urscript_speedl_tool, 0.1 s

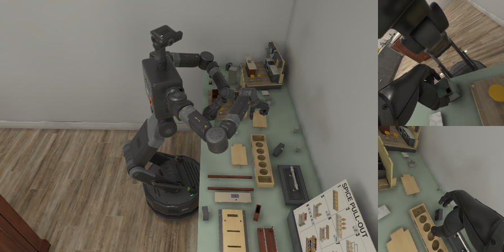R 344 1054 1166, 0 100 0, 88 0 47, 63, tips 15 8 125, 24 85 125, 6 86 125, -10 40 66, -21 39 59. L 93 1254 1365, 0 100 0, 97 0 24, 28, tips 15 -17 124, 15 -76 125, 6 -44 66, -9 -40 59, -21 -39 53. Base. Camera 2124, -2 69 72, 100 3 0

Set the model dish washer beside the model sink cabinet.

speedl(in_tool([0.000, 0.000, 0.000, 0.00, 0.00, 0.00]), a=5) # right
rq_move(88) # right
set_thumb([0.000, 0.000, 0.000]) # right
set_index([0.000, 0.000, 0.000]) # right
set_middle([0.000, 0.000, 0.000]) # right
set_ring([0.000, 0.000, 0.000]) # right
set_little([0.000, 0.000, 0.000]) # right
speedl(in_tool([0.026, 0.013, -0.114, 0.01, 0.01, -0.22]), a=5) # left
rq_move(220) # left
set_thumb([0.000, 0.000, 0.000]) # left
set_index([0.000, 0.000, 0.000]) # left
set_middle([0.000, 0.000, 0.000]) # left
set_ring([0.000, 0.000, 0.000]) # left
set_little([0.000, 0.000, 0.000]) # left
set_base([0.000, 0.000, 0.00])
